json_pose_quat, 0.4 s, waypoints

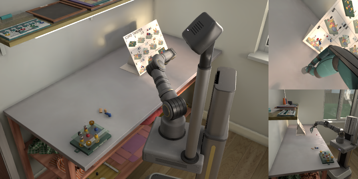R 280 -546 55, 0 -1 -100, 83 -55 0, 0, tips 13 33 104, 14 45 105, 6 37 57. Base. Camera -91 1171 1110, 25 -79 -57, -95 -30 0
{"arm": {"position": [0.280, -0.546, 0.055], "rotation": [0.003, 0.880, 0.474, -0.004], "gripper": 0.000, "thumb": [0.013, 0.033, 0.104], "index": [0.014, 0.045, 0.105], "middle": [0.006, 0.037, 0.057]}, "base": [0.000, 0.000, 0.000]}

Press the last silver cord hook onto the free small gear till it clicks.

{"arm": {"position": [0.314, -0.386, 0.073], "rotation": [0.001, 0.931, 0.364, -0.001], "thumb": [0.014, 0.039, 0.102], "index": [0.015, 0.039, 0.103]}}
